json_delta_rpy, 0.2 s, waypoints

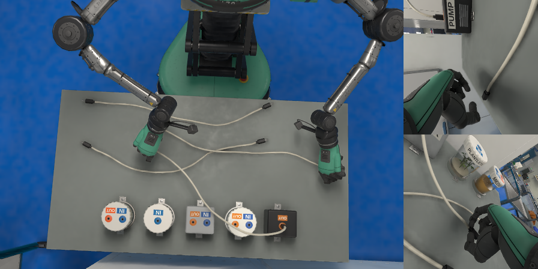R 502 -225 45, -8 -20 -98, 94 -34 -1, 0, tips 17 36 106, 22 58 108, 7 45 62, -10 43 56, -23 42 51. L 554 402 43, 23 69 -68, -95 31 0, 14, tips 17 -26 106, 17 -67 108, 6 -43 74, -10 -40 66, -22 -39 60. Base. Camera 676 -68 1474, -15 1 -99, -5 100 2

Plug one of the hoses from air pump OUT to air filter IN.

{"right": {"position": {"x": -0.9, "y": -1.6, "z": -30.9}, "rotation": {"roll": -1.4, "pitch": 0.2, "yaw": 0.0}, "thumb": {"thumb_x": 3.4, "thumb_y": 18.5, "thumb_z": -11.5}, "index": {"index_x": 0.0, "index_y": -17.3, "index_z": -11.5}, "middle": {"middle_x": 0.0, "middle_y": -0.3, "middle_z": -0.5}, "little": {"little_x": 0.7, "little_y": 0.4, "little_z": -0.6}}, "left": {"position": {"x": 0.0, "y": 0.2, "z": 0.2}, "grip": 0.15, "thumb": {"thumb_x": 0.1, "thumb_y": 0.1, "thumb_z": 0.2}, "index": {"index_x": 0.3, "index_y": -0.1, "index_z": 0.5}, "middle": {"middle_x": 0.0, "middle_y": -0.1, "middle_z": -0.5}, "ring": {"ring_x": 0.0, "ring_y": -0.1, "ring_z": 0.0}, "little": {"little_x": 0.2, "little_y": -0.1, "little_z": 0.1}}, "base": {"forward": 0.0, "left": 0.1, "turn_left": 0.0}}
